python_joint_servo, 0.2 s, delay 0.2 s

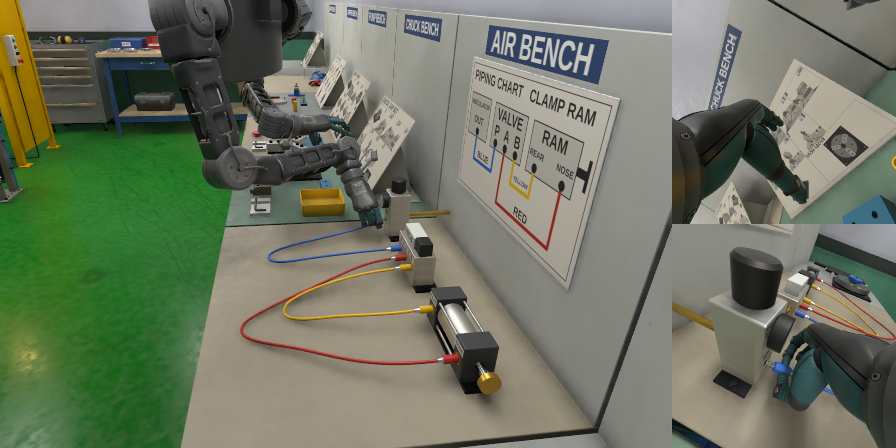R joints 12 6 -65 90 -25 -96 125, 399 5 877, 24 15 -96, 54 -84 0, 3, tips 19 34 106, 21 57 108, 6 46 62, -11 44 56. L joints -53 24 -41 132 84 92 -102, 171 260 1023, 25 65 -71, -75 -34 -57, 96, tips 15 12 123, 21 -106 124, 4 -106 125, -13 -107 122. Torso joints 536. Base. Camera 710 -1111 1445, -32 84 -44, 93 36 1
right.servo_j([0.217, 0.111, -1.128, 1.564, -0.442, -1.681, 2.180])
right.gripper.move(0.003)
right.move_thumb(0.019, 0.034, 0.106)
right.move_index(0.021, 0.057, 0.108)
right.move_middle(0.006, 0.046, 0.062)
right.move_ring(-0.011, 0.044, 0.056)
left.servo_j([-0.927, 0.415, -0.709, 2.303, 1.461, 1.604, -1.786])
left.gripper.move(0.096)
left.move_thumb(0.015, 0.012, 0.123)
left.move_index(0.021, -0.106, 0.124)
left.move_middle(0.004, -0.106, 0.125)
left.move_ring(-0.013, -0.107, 0.122)
torso.move(0.536)
base.move(0.000, 0.000, 0.000)

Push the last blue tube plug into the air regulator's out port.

right.servo_j([0.231, 0.093, -1.121, 1.538, -0.438, -1.674, 2.176])
right.gripper.move(0.001)
right.move_thumb(0.022, 0.049, 0.098)
right.move_index(0.022, 0.040, 0.096)
right.move_middle(0.006, 0.045, 0.063)
left.servo_j([-0.926, 0.416, -0.706, 2.305, 1.463, 1.603, -1.788])
